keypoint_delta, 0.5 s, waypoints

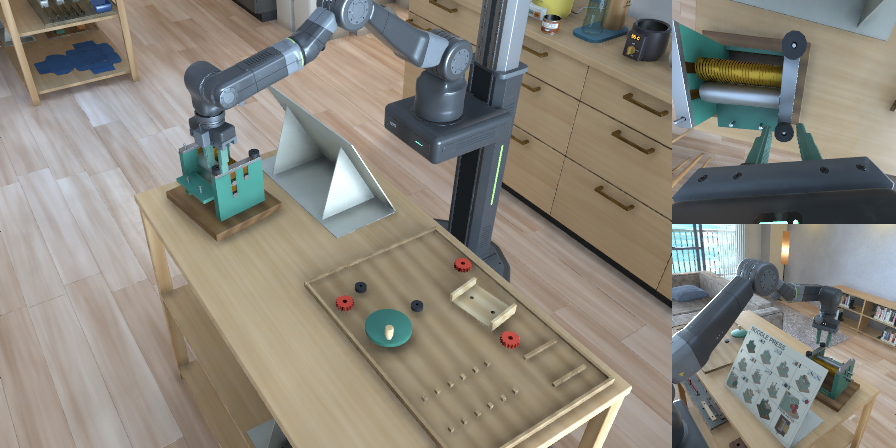R -288 888 1331, 0 100 0, 79 0 -61, 35. Base. Camera 1073, 0 63 78, 100 0 0

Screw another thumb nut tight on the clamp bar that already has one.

R496504499488499458510500538 B500500500
